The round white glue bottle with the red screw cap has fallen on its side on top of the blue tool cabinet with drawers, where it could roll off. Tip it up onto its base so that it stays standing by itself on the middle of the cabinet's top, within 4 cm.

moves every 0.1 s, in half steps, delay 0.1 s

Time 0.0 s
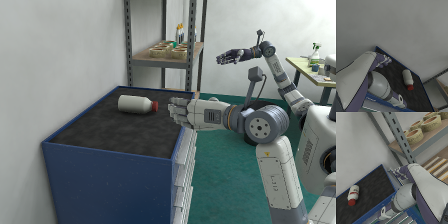C524 R578562570426537445440499580096t515488623i521606624m504606625r487607622l472604602e679610589 L518559407483518597599500517096t515512623i521394624m504394625r487393622l472396602e577625339

hold
R500496500 L500496500
R500486500e500486500 L500486500e500486500
R500472500e500472500 L500472500e500472500
R500458500e492462501 L500458500e498458501
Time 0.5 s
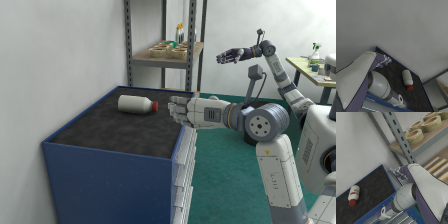C524 R578560570426537445440499580096t515488623i521606624m504606625r487607622l472604602e679609589 L518557407483518597599500517096t515512623i521394624m504394625r487393622l472396602e577624339

R500446500e467468506 L502446499e495450504
R500442500e465464505 L500444500e495446504
R497448499e489454500 L498450501e500450500
R500452500e502448499 L500452500e502452499
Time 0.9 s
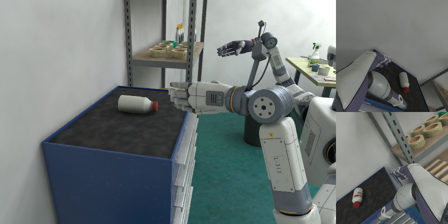C524 R577548570426537445440499580096t515488623i521606624m504606625r487607622l472604602e674600590 L518545407483518597599500517096t515512623i521394624m504394625r487393622l472396602e576612339

R502450499e500450500 L502450499e502450499
R500448500e496452500 L502448499e500450500
R498450501e500450500 L498452501e500450500
R498454501e504450500 L498454501e500452500
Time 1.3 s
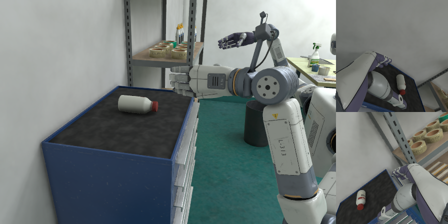C524 R578538570426537445440499580096t515488623i521606624m504606625r487607622l472604602e674590590 L518535407483518597599500517096t515512623i521394624m504394625r487393622l472396602e576602339

R500452500e502452499 L500454500e500452500
R500452500e502452499 L502454499e502454499
R500456500e516446497 L500456500e503456497
R500468500e541440495 L500466500e505464496
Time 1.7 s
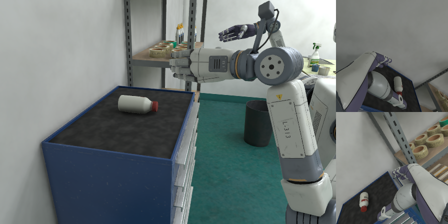C524 R577529570426537445440499580096t515488623i521606624m504606625r487607622l472604602e675580590 L518526407483518597599501517096t515512623i521394624m504394625r487393622l472396602e577593339

R502480499e529460496 L500480500e505478496
hold
hold
hold
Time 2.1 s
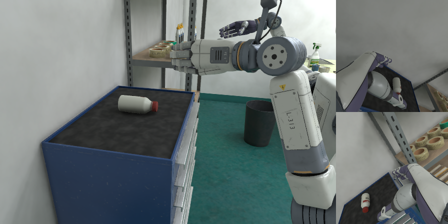C524 R578526570426537445440499580096t515488623i521606624m504606625r487607622l472604602e679575589 L518524407483518597599501517096t515512623i521394624m504394625r487393622l472396602e577590338

hold
hold
B500500501
B502500510
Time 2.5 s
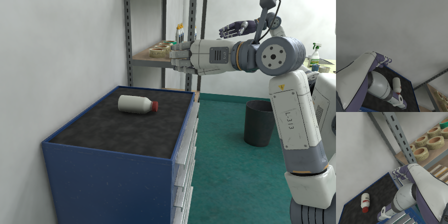C524 R578527570426537445440499580096t515488623i521606624m504606625r487607622l472604602e679575589 L518524407483518597599500517096t515512623i521394624m504394625r487393622l472396602e577590338

B507500525
B512500542
B515500556
B517500564
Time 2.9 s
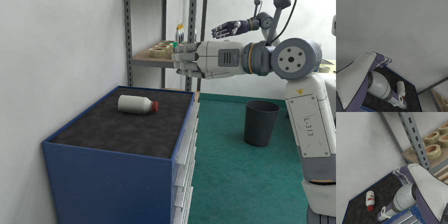C524 R560527560432537437431499573096t515488623i521606624m504606625r487607622l472604602e658575590 L519523391472518594596501528096t515512623i521394624m504394625r487393622l472396602e586590330

R499500498 B517499566
B516498562
B512497552
B509498538
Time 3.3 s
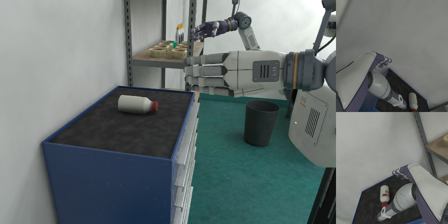C524 R535527540445538425419499559096t515488623i521606624m504606625r487607622l472604602e626575588 L525524367456518588589500545096t515512623i521394624m504394625r487393622l472396602e602590319

B505499520
hold
hold
hold
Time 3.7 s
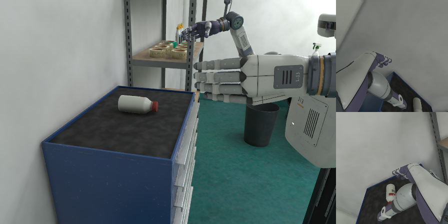C524 R530527536448537424417499556096t515488623i521606624m504606625r487607622l472604602e620575587 L527524362453518586588500548096t515512623i521394624m504394625r487393622l472396602e605590317

hold
hold
R487510490508494503500
R473522483514488507500
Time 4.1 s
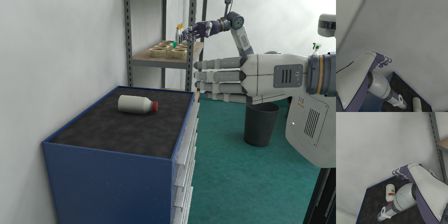C524 R530527536447538424417499556096t515488623i521606624m504606625r487607622l472604602e621575587 L527524363453518586588500548096t515512623i521394624m504394625r487393622l472396602e605590317

R457534473523482512500
R451540467528480514500
R449542463531478515500
R450542465531478515500
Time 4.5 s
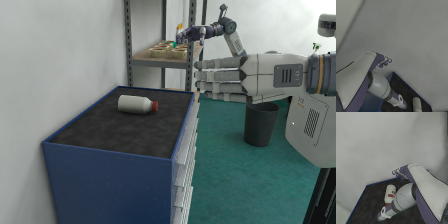C524 R521535530455548425411481542096t515488623i521606624m504606625r487607622l472604602e611581585 L527524363453518586588500548096t515512623i521394624m504394625r487393622l472396602e605590317

R451542467530478513500
R451540469530478513500
R454538470531476515500
R456538469531476515500
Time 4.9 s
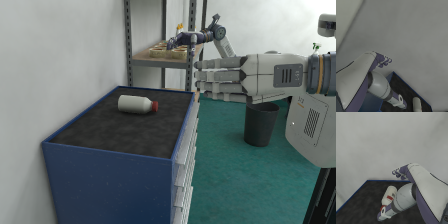C524 R512544523461559429409466521096t515488623i521606624m504606625r487607622l472604602e600587581 L527524363453518586588500548096t515512623i521394624m504394625r487393622l472396602e605590317

R458538470529478516500
R459536472529478516500
R460536474531478515500
R460536474531478515500
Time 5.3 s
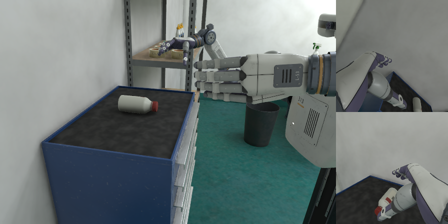C524 R504551518465569437411454498096t515488623i521606624m504606625r487607622l472604602e592591576 L527523363453518586588500548096t515512623i521394624m504394625r487393622l472396602e605590317

R463534475531478515500
R465534476531478515500
R466532478531476515500
R466532478531476515500
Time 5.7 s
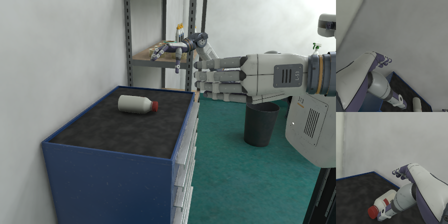C524 R497559513467578447418448474096t515488623i521606624m504606625r487607622l472604602e584593570 L527524363453518586588500548096t515512623i521394624m504394625r487393622l472396602e605590317

R469530479531478515500
R471532480531478515500
R472528482531478515500
R472528482530478513500
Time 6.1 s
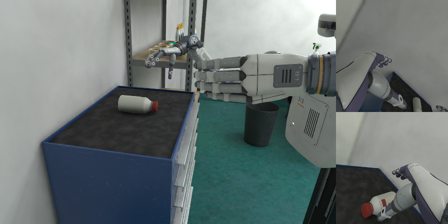C524 R491564510467584457428448454096t515488623i521606624m504606625r487607622l472604602e579593566 L527524363453518586588500548096t515512623i521394624m504394625r487393622l472396602e605590317

R475528483531478515500
R476528484531476515500
R477526488531476515500
R479524487531476515500
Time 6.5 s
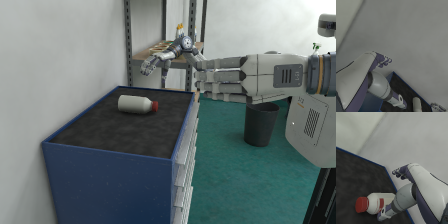C524 R485571507463589471444455431096t515488623i521606624m504606625r487607622l472604602e572592560 L527524363453518586588500548096t515512623i521394624m504394625r487393622l472396602e605590317

R481526487531478515500
R482524488531478515500
R483524490531478515500
R485522491531476515500
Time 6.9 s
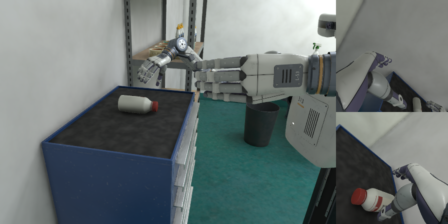C524 R482575505458589483459464416096t515488623i521606624m504606625r487607622l472604602e570591557 L527524363453518586588500548096t515512623i521394624m504394625r487393622l472396602e605590317

R486522493530478513500
R489522494530478513500
R489518496525480513500
R492512497520484511500
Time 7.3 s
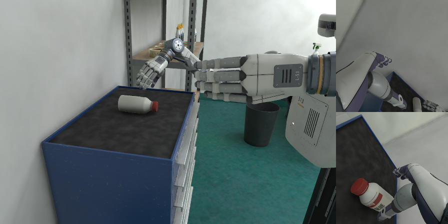C524 R479580505451587495477481404096t515488623i521606624m504606625r487607622l472604602e566589553 L527524363453518586588500548096t515512623i521394624m504394625r487393622l472396602e605590317

R497508499511492506500
R500502500
hold
hold
R489516500
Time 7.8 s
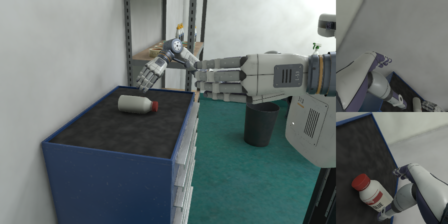C524 R478581505449586497481486403096t515488623i521606624m504606625r487607622l472604602e566589553 L527524363453518586588500548096t515512623i521394624m504394625r487393622l472396602e605590317

R478536499t500501500r500498500l500498501
R466560497t500507502i500497501m500498500
R460570498t500504501i500496501m500495500r500496500l500497501
R460568498502500499500t500504501i500499500m500499500r500497500l500498501
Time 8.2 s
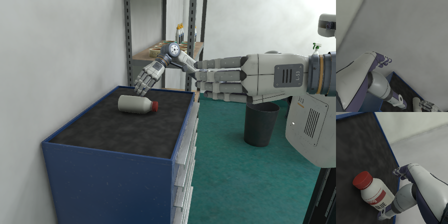C524 R474588504449586497481486403096t515491624i521604625m504605625r488605622l472602603e565592550 L527524363453518586588500548096t515512623i521394624m504394625r487393622l472396602e605590317

R467556499t500512502i500496501m500498500r500495500l500497502e492510486
R475542498t500505500i500497500m500495500r500496500l500488505
R482530499i500494500m500495500r500495500l500501500
R489518500t500499499i500496500m500495500r500495500l500499501
